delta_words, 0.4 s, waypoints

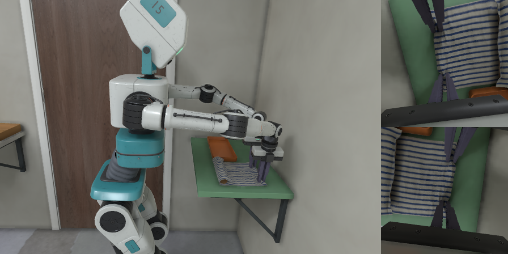R 362 534 967, 0 99 13, 100 0 2, 9. L 360 535 1115, 0 100 -1, -100 0 -2, 10. Base. Camera 548, 2 29 96, 100 -6 0

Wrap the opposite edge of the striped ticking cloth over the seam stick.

R left 6 down 4 close 5 L left 7 down 5 close 5 B500500500
